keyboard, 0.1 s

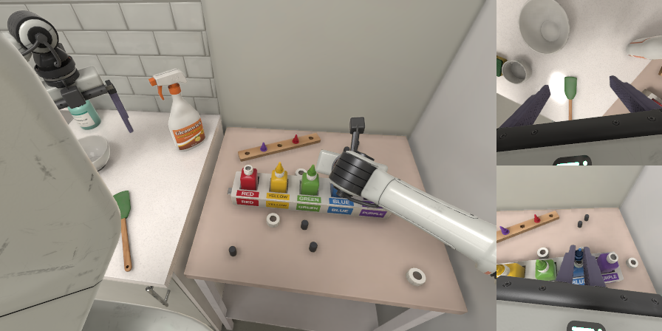R 224 523 443, 28 69 67, 92 1 -39, 17. L -397 440 491, 0 100 0, 84 0 55, 128. Base. Camera 1538, -4 76 65, 100 6 0

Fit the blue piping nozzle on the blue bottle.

R> s1 x6
